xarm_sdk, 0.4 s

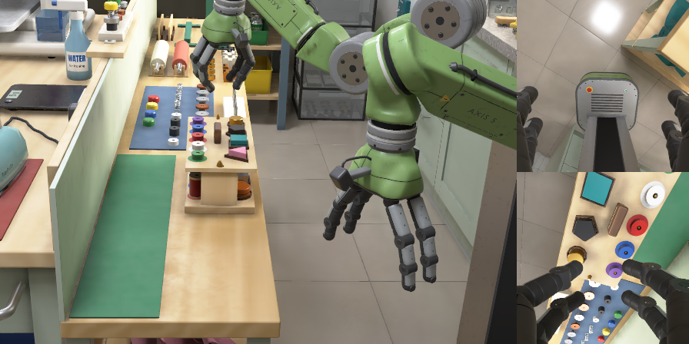R 230 -581 207, -3 -19 -98, 98 -17 0, 39, tips 18 -27 147, 18 27 147, -18 28 147, -18 -28 146. L 387 38 162, 0 0 -100, 0 -100 0, 126, tips 18 74 147, 18 -74 147, -18 -74 147, -18 74 147. Base. Camera 1023 626 636, -55 -74 -40, -81 58 4
right.set_servo_cartesian([230.4, -581.3, 206.9, 179.7, 11.3, 79.9])
right.set_gripper_position(262)
right.move_thumb(18.4, -27.4, 146.7)
right.move_index(18.4, 27.5, 146.6)
right.move_middle(-18.4, 27.8, 146.5)
right.move_ring(-18.4, -27.9, 146.5)
left.set_servo_cartesian([387.0, 37.7, 162.0, -179.9, 0.1, 0.0])
left.set_gripper_position(850)
left.move_thumb(18.4, 74.0, 146.6)
left.move_index(18.4, -74.1, 146.5)
left.move_middle(-18.4, -74.1, 146.5)
left.move_ring(-18.4, 74.1, 146.5)
base.move(0.0, 0.0, 0.0)

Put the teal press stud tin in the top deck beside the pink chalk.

finish()
